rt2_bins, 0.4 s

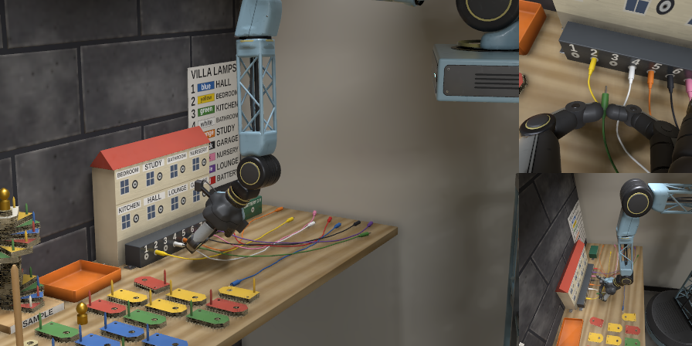R 738 -125 47, 62 -18 -76, -22 -98 5, 3, tips 0 -15 158, 30 125 156, 0 11 160, -30 129 153. Base. Camera 233 1792 709, 17 -96 -23, -98 -17 0

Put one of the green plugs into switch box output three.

0 152 118 116 128 129 109 255 128 128 128 128 128 128 128 128 128 128 128 128 128 128 128
